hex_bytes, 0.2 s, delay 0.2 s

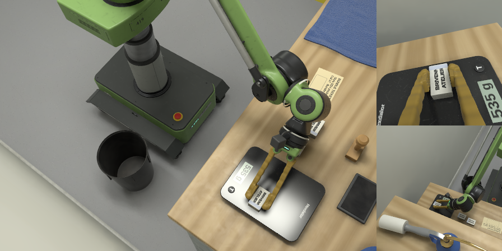R 74 925 270, -47 59 -65, -81 0 59, 30. Camera 966, -10 88 46, 99 11 0

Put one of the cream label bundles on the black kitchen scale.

8008008008008008006BC
